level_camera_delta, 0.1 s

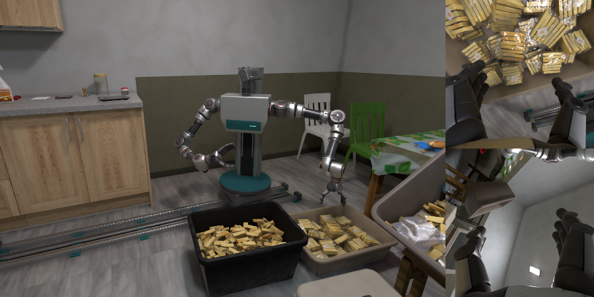R 60 571 1511, 93 -26 -28, 3 -68 73, 122, tips 0 -71 145, 23 69 147, 0 69 147, -23 69 147. L 706 876 1466, 0 100 0, -99 0 13, 116, tips 0 68 144, 23 -65 147, 0 -66 147, -23 -65 147. Base. Camera 1205, 0 33 94, 100 0 0

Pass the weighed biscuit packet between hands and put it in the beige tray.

done
